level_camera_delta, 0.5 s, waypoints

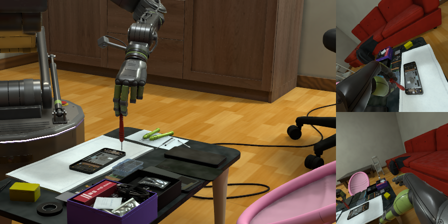R -562 277 1195, 85 50 16, 31 -22 -92, 96, tips 15 -12 123, 21 106 124, 4 106 125, -13 107 122, -28 104 102. L -113 397 1343, -8 99 -11, 12 12 99, 0, tips 14 -41 124, 25 -57 126, 6 -51 124, -11 -43 56, -22 -42 51. Camera 796, 1 28 96, 100 -2 0

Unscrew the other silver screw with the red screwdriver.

R500500500 L503502495500580502500t502491498i498509497m500501499r500500500l500500500
